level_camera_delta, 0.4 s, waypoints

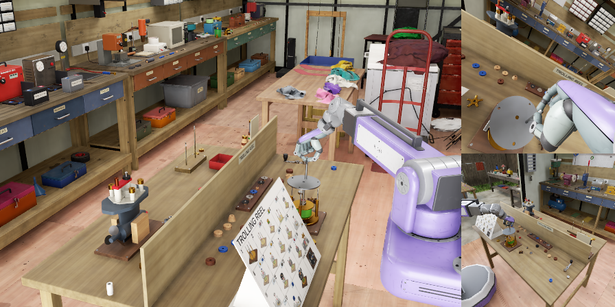R 274 680 1669, 0 99 -17, -87 8 49, 0, tips 18 38 104, 19 55 103, 7 32 70, -8 29 64, -17 31 57. Base. Camera 907, 0 36 93, 100 0 0

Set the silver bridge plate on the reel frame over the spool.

R501506500499492497500t503516488i503487491m500499501r500500499l500500501 B500500500
